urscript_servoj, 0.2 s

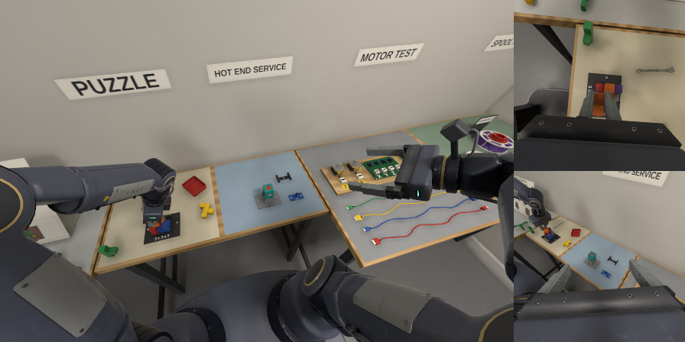R joints 53 -30 -11 114 43 88 68, 258 -341 345, 71 47 -52, 61 -79 12, 110. L joints -26 28 -15 112 136 -60 130, 410 237 98, 0 42 -91, 100 -1 0, 19. Torso joints 500. Base. Camera 46 -21 670, 63 -18 -76, -27 -96 0
servoj([0.9229, -0.5199, -0.1976, 1.9971, 0.7544, 1.5399, 1.1817]) # right
rq_move(0) # right
servoj([-0.4530, 0.4876, -0.2637, 1.9534, 2.3805, -1.0503, 2.2772]) # left
rq_move(212) # left
set_torso([0.500])
set_base([0.000, 0.000, 0.0000])

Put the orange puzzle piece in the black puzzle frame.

servoj([-0.4482, 0.4991, -0.2661, 1.9585, 2.3746, -1.0342, 2.2849]) # left
rq_move(234) # left
